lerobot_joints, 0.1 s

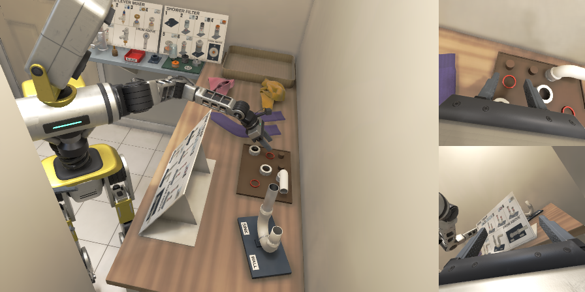R joints -49 10 -2 128 -60 59 -88, 216 -59 136, 46 85 26, 85 -34 -41, 110. L joints 120 138 -117 94 -126 43 19, 179 739 78, 44 55 -71, 78 -63 0, 53. Torso joints 471. Base. Camera 878 -15 923, -61 43 -67, 50 86 10
{"right_j1.pos": -48.7, "right_j2.pos": 10.2, "right_j3.pos": -2.4, "right_j4.pos": 128.4, "right_j5.pos": -59.8, "right_j6.pos": 58.6, "right_j7.pos": -87.8, "right_grip.pos": 100, "left_j1.pos": 120.0, "left_j2.pos": 138.2, "left_j3.pos": -116.6, "left_j4.pos": 94.3, "left_j5.pos": -125.7, "left_j6.pos": 43.4, "left_j7.pos": 19.3, "left_grip.pos": 48, "t1.pos": 471.2, "forward.pos": 0.0, "left.pos": 0.0, "turn_left.pos": 0.0}

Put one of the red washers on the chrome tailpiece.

{"right_j1.pos": -48.7, "right_j2.pos": 10.2, "right_j3.pos": -2.4, "right_j4.pos": 128.3, "right_j5.pos": -59.7, "right_j6.pos": 58.7, "right_j7.pos": -88.0, "right_grip.pos": 100, "left_j1.pos": 120.1, "left_j2.pos": 135.8, "left_j3.pos": -121.6, "left_j4.pos": 90.3, "left_j5.pos": -126.4, "left_j6.pos": 38.3, "left_j7.pos": 21.4, "left_grip.pos": 48, "t1.pos": 471.8, "forward.pos": 0.0, "left.pos": 0.0, "turn_left.pos": 0.0}
